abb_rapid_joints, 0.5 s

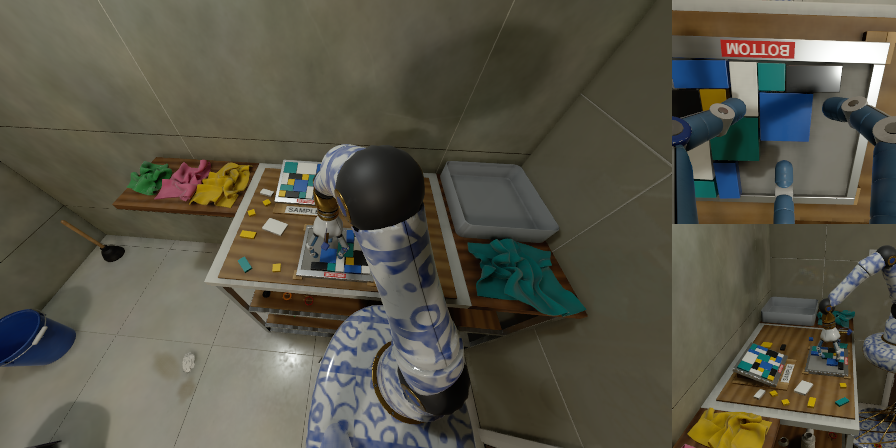R joints -47 28 -19 110 17 53 -45, 386 222 70, -17 -1 -99, 45 89 -9, 73, tips 0 -44 147, 39 22 147, -38 22 146. Torso joints 527. Base. Head 6 53. Camera 14 159 704, 60 6 -80, 11 -99 0
MoveAbsJ [-46.9,28.4,-19.3,110.2,16.8,53.1,-44.8], vmax, fine, tool0;
g_MoveTo 73.1;
Set_thumb [0.0,-44.5,146.8];
Set_index [39.1,22.3,146.9];
Set_middle [-38.3,22.1,146.4];
Set_torso [527.4];
Set_base [0.0,0.0,0.0];
Set_head [6.0,52.8];

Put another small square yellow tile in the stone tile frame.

MoveAbsJ [-56.2,27.8,-19.3,108.4,16.1,51.3,-28.4], vmax, fine, tool0;
g_MoveTo 47.3;
Set_thumb [0.0,-30.2,146.9];
Set_index [26.5,15.1,147.0];
Set_middle [-26.4,15.0,146.5];
Set_base [0.2,0.1,0.0];
